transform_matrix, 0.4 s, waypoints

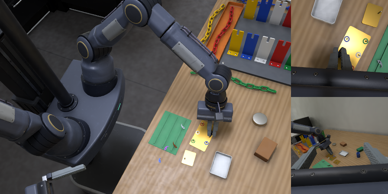R 344 -337 1185, 78 62 -7, 61 -78 -13, 110. L 575 15 912, 6 -36 -93, -99 -17 0, 6. Camera 582 -382 1752, -28 47 -83, 94 33 -13
right matrix: 0.137 0.607 0.782 0.344 -0.061 -0.783 0.619 -0.337 0.989 -0.133 -0.070 1.185; gripper: 0.110
left matrix: 0.155 -0.986 0.061 0.575 -0.917 -0.166 -0.362 0.015 0.367 0.000 -0.930 0.912; gripper: 0.006

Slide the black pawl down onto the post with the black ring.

right matrix: 0.136 0.608 0.782 0.344 -0.061 -0.783 0.619 -0.337 0.989 -0.132 -0.070 1.185
left matrix: 0.155 -0.986 0.061 0.575 -0.917 -0.166 -0.362 0.015 0.367 0.001 -0.930 0.908; gripper: 0.013
